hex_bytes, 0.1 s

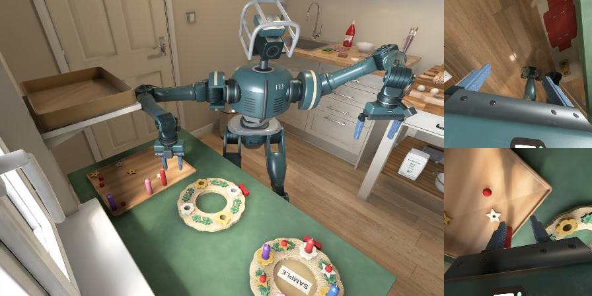R -204 639 769, 1 100 0, 100 -1 0, 50. L 536 469 732, 0 100 0, -100 0 -1, 110. Base. Camera 705, 0 58 82, 100 1 0

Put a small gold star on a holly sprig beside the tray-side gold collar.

8536D68068008197AC8C6800800800800800800000800800800
